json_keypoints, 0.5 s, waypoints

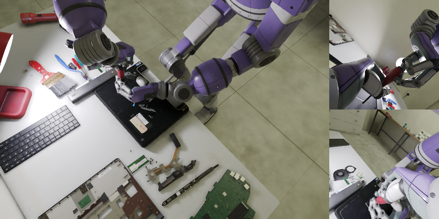R 420 -82 151, 2 3 -100, -94 -33 -3, 0, tips 25 48 120, 23 57 125, 6 55 124, -10 43 55. L 428 -81 106, 21 -98 -2, -98 -21 -5, 8, tips 16 -30 124, 20 -53 125, 5 -53 124, -10 -35 100. Base. Camera 655 340 788, -35 -30 -89, -76 65 8
{"right": {"points": [416.8, -84.9, 270.6, 429.0, -78.6, 151.0, 410.2, -85.2, 150.4], "thumb": [25.4, 48.3, 119.6], "index": [23.0, 56.8, 125.2], "middle": [5.9, 54.6, 123.8], "ring": [-10.0, 43.1, 55.4]}, "left": {"points": [402.1, 36.2, 108.3, 413.9, -84.0, 105.5, 441.3, -78.0, 106.8], "thumb": [15.9, -30.0, 124.4], "index": [19.9, -53.0, 125.2], "middle": [4.5, -53.2, 124.2], "ring": [-9.5, -34.6, 99.6]}, "base": [0.0, 0.0, 0.000]}

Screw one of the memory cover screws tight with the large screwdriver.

{"right": {"points": [417.3, -85.3, 269.7, 433.7, -77.7, 150.2, 406.9, -87.4, 149.3], "thumb": [15.0, 33.3, 123.6], "index": [24.1, 60.5, 125.3], "middle": [6.1, 60.9, 125.0], "ring": [-9.9, 41.2, 61.1]}, "left": {"points": [400.0, 35.1, 108.4, 413.1, -84.9, 105.8, 437.7, -79.5, 107.0], "thumb": [15.8, -30.1, 124.4], "index": [19.8, -46.6, 123.0], "middle": [3.7, -53.6, 124.2], "ring": [-10.2, -34.5, 98.8]}, "base": [0.0, 0.2, 0.000]}
